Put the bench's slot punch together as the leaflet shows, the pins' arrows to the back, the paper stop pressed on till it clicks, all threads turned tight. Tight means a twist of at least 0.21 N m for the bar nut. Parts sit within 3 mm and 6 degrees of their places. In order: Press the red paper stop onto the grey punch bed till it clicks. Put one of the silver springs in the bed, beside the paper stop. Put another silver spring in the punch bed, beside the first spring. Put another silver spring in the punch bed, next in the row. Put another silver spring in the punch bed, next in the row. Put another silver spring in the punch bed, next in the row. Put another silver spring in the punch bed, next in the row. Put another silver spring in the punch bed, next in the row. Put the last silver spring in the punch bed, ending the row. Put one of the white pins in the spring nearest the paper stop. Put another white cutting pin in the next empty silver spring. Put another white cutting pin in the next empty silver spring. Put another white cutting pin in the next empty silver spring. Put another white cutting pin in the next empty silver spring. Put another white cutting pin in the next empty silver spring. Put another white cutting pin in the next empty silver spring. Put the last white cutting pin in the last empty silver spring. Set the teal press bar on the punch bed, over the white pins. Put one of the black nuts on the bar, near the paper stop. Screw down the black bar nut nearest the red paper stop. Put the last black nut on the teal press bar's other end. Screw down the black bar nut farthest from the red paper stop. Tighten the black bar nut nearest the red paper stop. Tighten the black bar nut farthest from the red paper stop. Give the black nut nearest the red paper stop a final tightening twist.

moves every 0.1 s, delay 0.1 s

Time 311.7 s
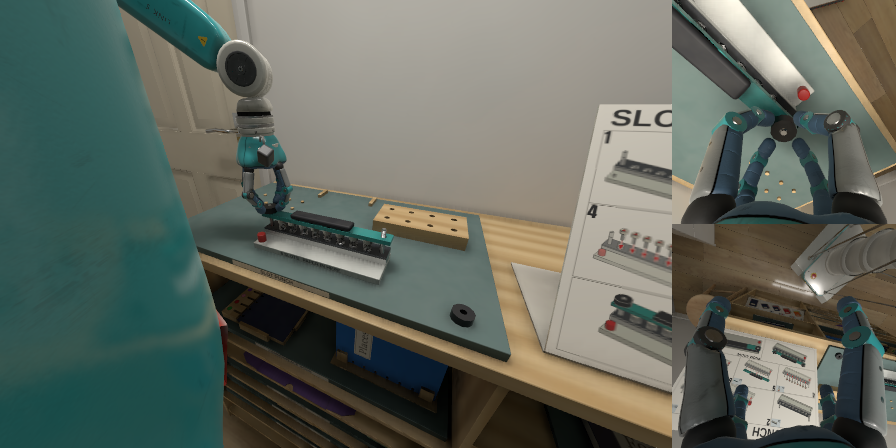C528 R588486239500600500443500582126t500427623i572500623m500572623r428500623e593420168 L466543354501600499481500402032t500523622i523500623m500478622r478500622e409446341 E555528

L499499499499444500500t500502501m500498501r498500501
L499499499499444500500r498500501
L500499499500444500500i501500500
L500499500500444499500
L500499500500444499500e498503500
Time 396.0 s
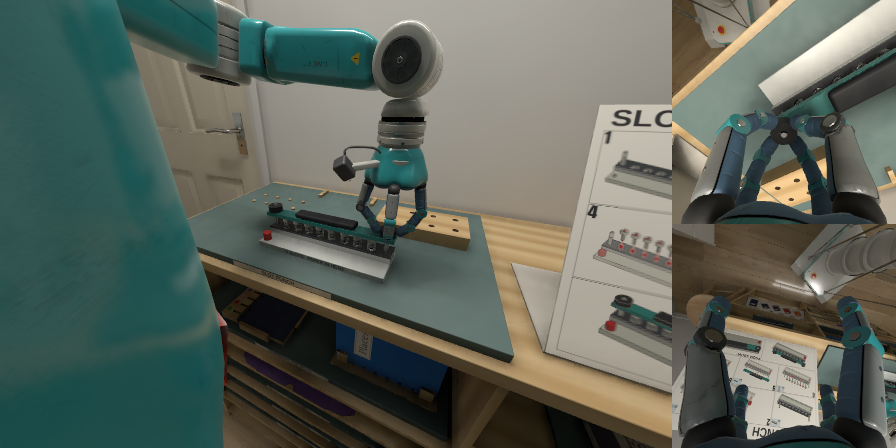C528 R588486239500600500443500582126t500427623i572500623m500572623r428500623e593420168 L520544330499600499403499525022t500518622i518500622m500483622r483500622e455480360 E555528

Li482501490r517501491
Li482501490r517502491
L499497499i482502490r517502491
Li482502490r517502491
Li482502490r517502491
Li482502490r517502491
Li482502490r517502491
L499497499500499499500t500495498i490501496m500508497r509501496
L499497499500496499500t500501500i499500500m500501500r501500500
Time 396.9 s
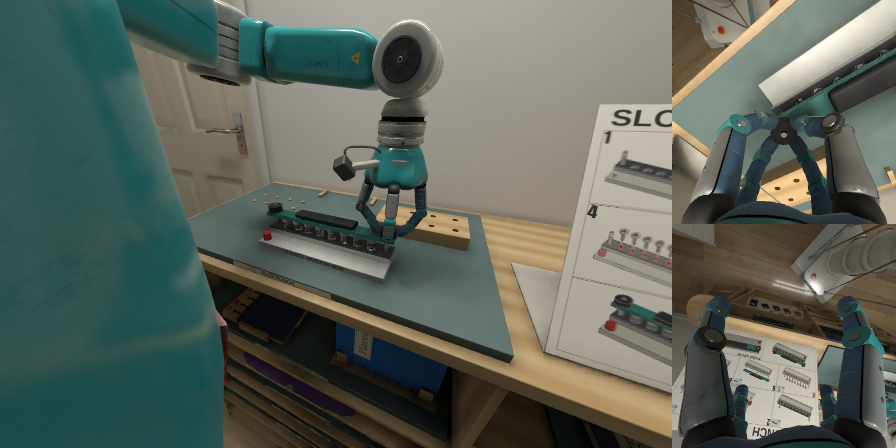C528 R588486239500600500443500582126t500427623i572500623m500572623r428500623e593420168 L520544330499600499403499524022t500518622i518500622m500483622r483500622e455480360 E555528

L499497499500483500500t500501500i501500500m500499500r499500500
L499497499500464500500t500503500i503500500m500497500r497500500
L499497499500450500500t500503499i504500499m500496499r497500499e500499500
L499497499500445500500t500503500
L500497500500444500500r498500500
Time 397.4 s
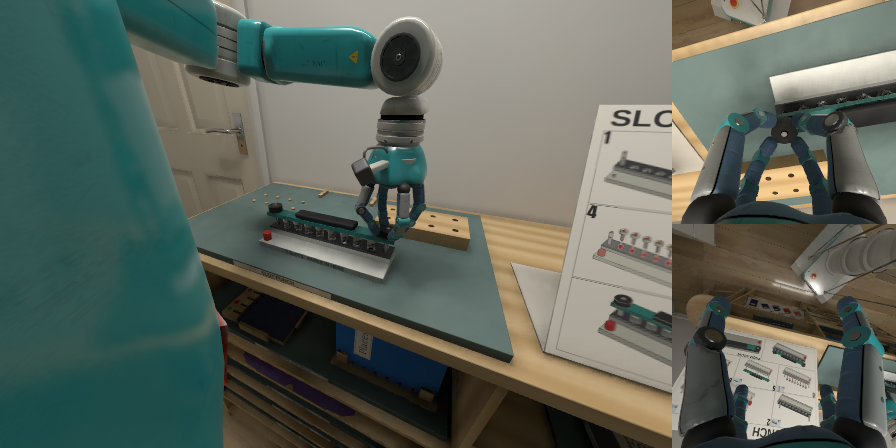C528 R588486239500600500443500582126t500427623i572500623m500572623r428500623e593420168 L520543330500600499405500468029t500521622i521500622m500479622r479500622e455480360 E555528

L499498500499444499500i502500500m500498500r497500500
L499499500499445499500t500502501i502500501m500498501r497500501
L499499499500445500500t500502501i502500501m500498501
L500499499500445500500t500502501i502500501m500498501
L500499500500444499500r499500500
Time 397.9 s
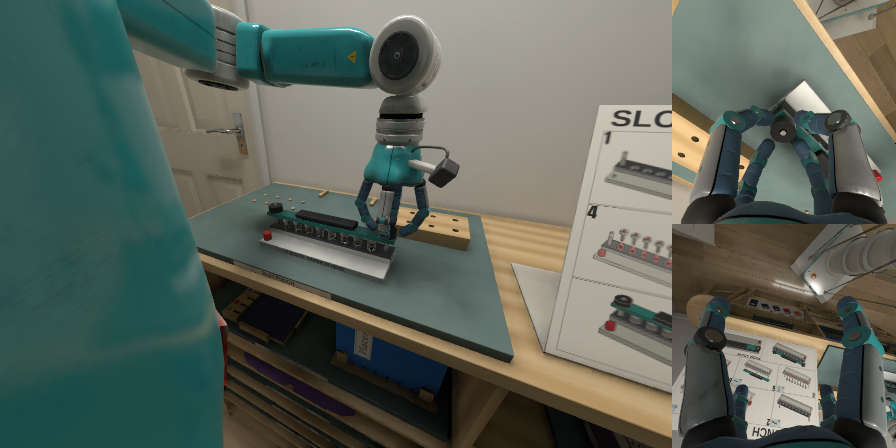C528 R588486239500600500443500582126t500427623i572500623m500572623r428500623e593420168 L520543330500600500478500402034t500524623i524500623m500476623r476500623e454482360 E555528

L499499500500444499500t500501500r499500500
L499498499499444500500
L499498499499445500500
L500499499500444500500
L500499499500445500500e501502500
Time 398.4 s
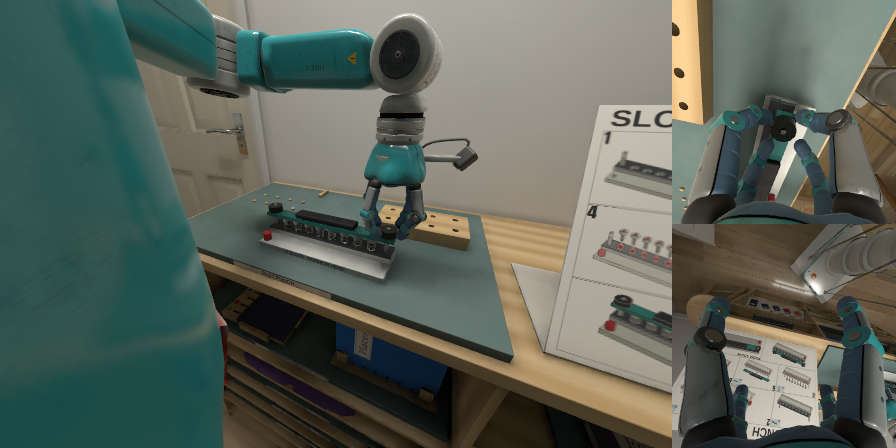C528 R588486239500600500443500582126t500427623i572500623m500572623r428500623e593420168 L520543330501600500573500431036t500525623i525500623m500475623r475500623e454485359 E555528

L499499500500445499500
L499499500500444499500
L499499500500445500500
L500498500500445500500
L500499499499444500500
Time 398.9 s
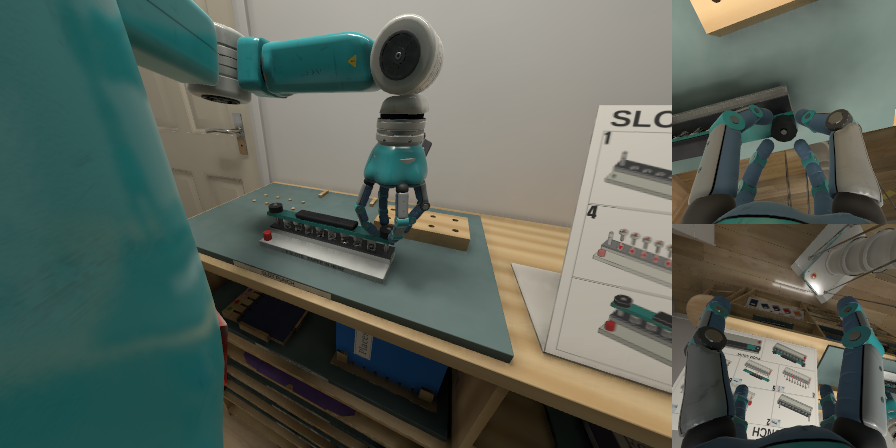C528 R588486239500600500443500582126t500427623i572500623m500572623r428500623e593420168 L520543330500600501599500516036t500525623i525500623m500475623r475500623e454487359 E555528

L499499499499445499500
L499499499500445499500
L499498500500445500500
L500498500500444500500
L500499499500444500500
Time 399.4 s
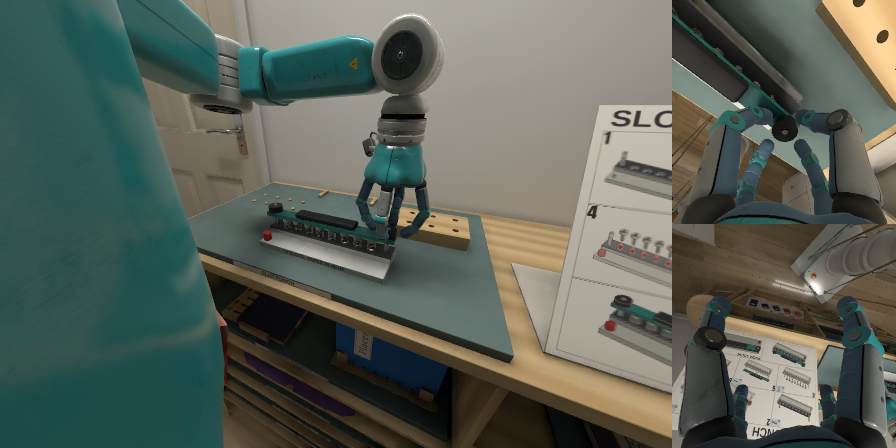C528 R588486239500600500443500582126t500427623i572500623m500572623r428500623e593420168 L520543330499600501528500596036t500525623i525500623m500475623r475500623e454491358 E555528

L499501499499444500500e500505499
L499501500499445499500
L499500500500445500500
L500500500500457500500
L500499500500479500500
